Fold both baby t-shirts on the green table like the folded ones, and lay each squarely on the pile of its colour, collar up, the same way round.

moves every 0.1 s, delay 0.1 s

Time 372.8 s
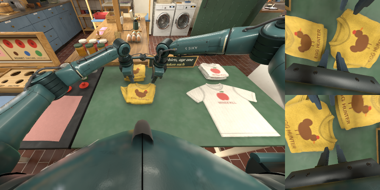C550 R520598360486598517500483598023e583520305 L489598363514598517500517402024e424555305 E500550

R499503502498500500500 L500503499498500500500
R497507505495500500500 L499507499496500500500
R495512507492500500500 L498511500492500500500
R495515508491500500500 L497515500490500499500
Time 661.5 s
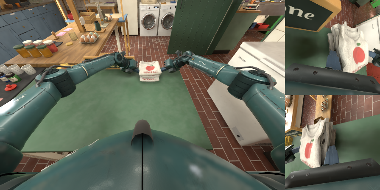C550 R537607395443571541582550529000e590552302 L498607394557571541582451471000e431554307 E500550

R500500496 L500500495
R499500495 L499500496
R499500495 L499500496
R500500496 L500499496
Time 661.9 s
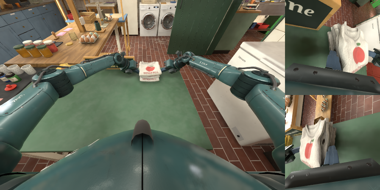C550 R536607393443571541582550529000e593552301 L498607392557571541582451471000e428554307 E500550

R500499496 L500499496
R499499495 L500500496
R499500495 L500500495
R499500496 L500500495
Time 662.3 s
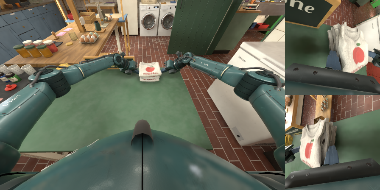C550 R536607392443571541582550529000e595552300 L498606391557571541582451471000e426553306 E500550

R499501497 L500501497
hold
hold
R500501500
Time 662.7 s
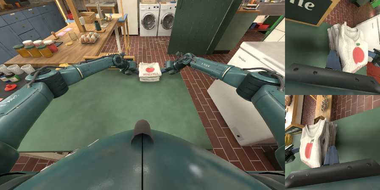C550 R536607391443571541582550529000e596552300 L498607390557571541582451471000e425553306 E500550

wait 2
R506499499 L494500499
R512497498499500500510 L488498498500499500510
R517490494498500499509 L483490494499498501509
R518483490498501498512 L481483489498498502512
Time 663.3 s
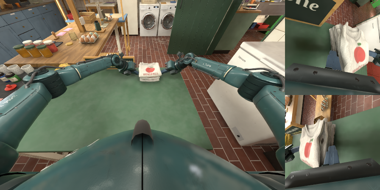C550 R539607390443571540582550528007e599551298 L495606389557571541582451472007e420552305 E500550

R517480486498502497500 L481479486498499503500
R514479484498502497512 L483478485497499503513e478479494
R512479483497502496500 L484479483496498504500
R511480482495502495507 L484480482496498505507
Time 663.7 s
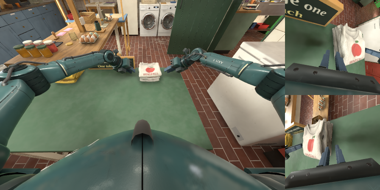C550 R546598384447575540585547525023e608543294 L487597383552575540585453476023e411544302 E500550

R510481480495502495500 L485481480496498505500
R509482479496502495508 L486481480495498505508
R508482478495502494500 L486481479495497505500
R506482479495502494505 L486481478495497505505
